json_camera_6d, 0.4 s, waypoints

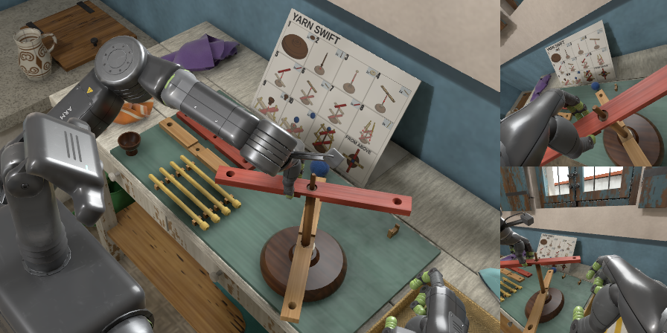R 227 206 903, -38 6 92, 59 -75 29, 33, tips 15 13 110, 15 80 110, 7 43 74, -10 40 66, -21 39 60. L 80 33 1140, 7 69 72, -22 71 -67, 30, tips 15 -24 124, 24 -69 126, 7 -69 125, -10 -42 56, -22 -42 51. Base. Camera 1119, 0 -69 -72
{"right": {"position": [0.227, 0.206, 0.903], "rotation": [-0.710, -0.656, -0.255, 0.590, -0.753, 0.293], "gripper": 0.033, "thumb": [0.015, 0.013, 0.110], "index": [0.015, 0.080, 0.110], "middle": [0.007, 0.043, 0.074], "ring": [-0.010, 0.040, 0.066], "little": [-0.021, 0.039, 0.060]}, "left": {"position": [0.080, 0.033, 1.140], "rotation": [0.973, 0.114, -0.202, -0.222, 0.712, -0.666], "gripper": 0.030, "thumb": [0.015, -0.024, 0.124], "index": [0.024, -0.069, 0.126], "middle": [0.007, -0.069, 0.125], "ring": [-0.010, -0.042, 0.056], "little": [-0.022, -0.042, 0.051]}, "base": [0.000, 0.000, 0.000]}

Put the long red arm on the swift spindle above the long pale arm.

{"right": {"position": [0.227, 0.206, 0.903], "rotation": [-0.710, -0.656, -0.255, 0.590, -0.752, 0.293], "gripper": 0.033, "thumb": [0.015, 0.013, 0.110], "index": [0.016, 0.081, 0.111], "middle": [0.007, 0.044, 0.073], "ring": [-0.010, 0.040, 0.066], "little": [-0.021, 0.039, 0.060]}, "left": {"position": [0.080, 0.109, 1.222], "rotation": [0.973, 0.116, -0.201, -0.222, 0.718, -0.660], "gripper": 0.016, "thumb": [0.017, -0.051, 0.115], "index": [0.022, -0.053, 0.121], "middle": [0.006, -0.056, 0.120], "ring": [-0.010, -0.042, 0.056], "little": [-0.021, -0.041, 0.051]}, "base": [0.000, 0.000, 0.000]}
